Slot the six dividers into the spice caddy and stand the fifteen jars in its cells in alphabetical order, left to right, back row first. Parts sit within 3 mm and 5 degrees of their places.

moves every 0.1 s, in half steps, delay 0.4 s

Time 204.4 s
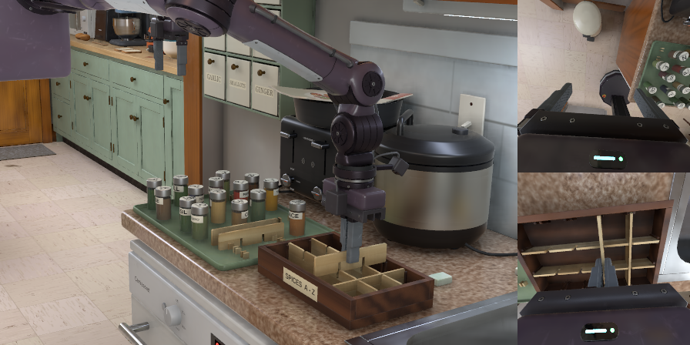C515 R541616552499600500552500414003e482509527 L447562729500600500555500417110e375473731

R497498503
R497498501
hold
hold
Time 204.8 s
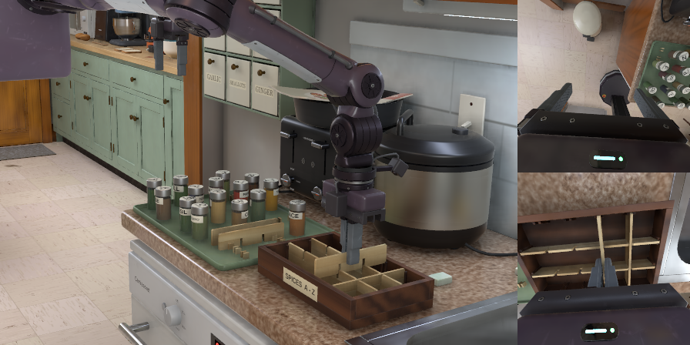C515 R541617552500600500552500414003e481509527 L447562729500600500555500417110e375473731

hold
hold
R496498501
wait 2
R496506501
R496516501
R496520501
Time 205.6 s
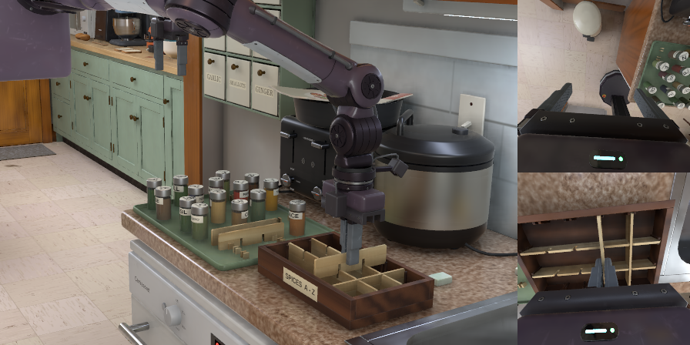C515 R541617552500600500551500414003e481510527 L447562729500600500555500417110e375473731

R496518501
R496516501
R496514501
R496508501
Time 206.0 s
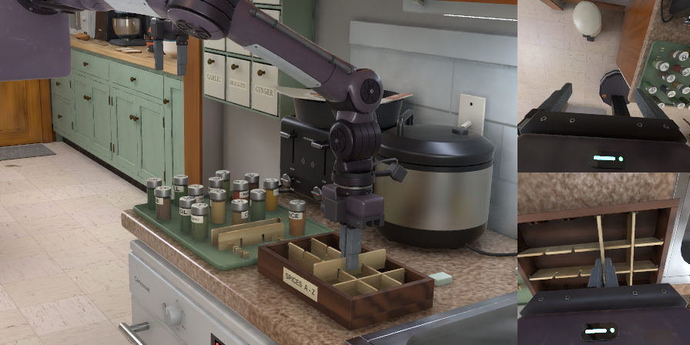C515 R541620552500600500551500414003e482510528 L447562729500600500555500417110e375473731

hold
hold
R496498501500500500513
hold
